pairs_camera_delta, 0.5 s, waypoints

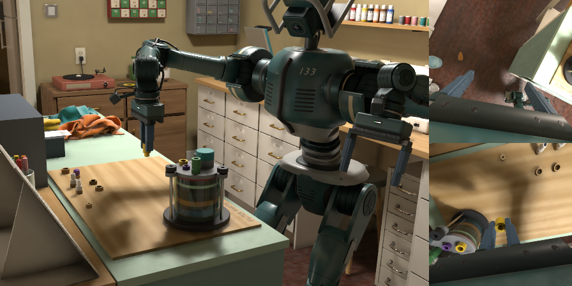R -183 6 1425, -3 96 28, -51 -26 82, 20. L 327 64 1110, -27 96 2, -69 -21 69, 110. Base. Camera 575, 2 -96 -27

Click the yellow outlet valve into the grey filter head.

R: position x=+87 y=-9 z=-73 rotation rx=-0.1 ry=+0.0 rz=-0.2 grip=-11 | L: position x=+0 y=+0 z=+0
